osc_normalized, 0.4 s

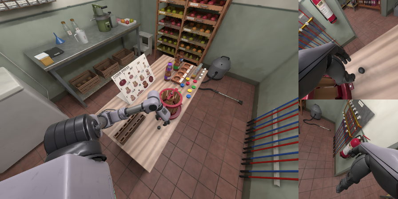R 423 -451 501, 0 0 -100, 100 0 0, 96, tips 15 -12 123, 26 105 124, 5 106 125, -16 106 122, -40 102 103. L 392 300 103, -7 6 -100, -51 85 9, 42, tips 14 -18 124, 23 -75 126, 5 -75 126, -11 -40 66, -27 -38 60. Base. Head 65 54. Camera 190 66 789, 24 53 -81, 91 -42 0

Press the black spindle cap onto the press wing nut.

[0.000, 0.000, 0.000, 0.000, 0.000, 0.000, -1.00, 0.000, 0.000, 0.000, 0.000, 0.000, 0.000, 0.000, 0.000, 0.000, 0.000, 0.000, 0.000, 0.000, 0.000, 0.000, -0.065, -0.036, -0.297, -0.076, -0.088, -0.028, 0.16, 0.007, -0.006, 0.002, -0.001, 0.007, -0.004, 0.000, 0.008, -0.007, 0.000, 0.000, 0.000, 0.000, 0.000, 0.000, 0.000, 0.000, 0.000, 0.000, 0.000]
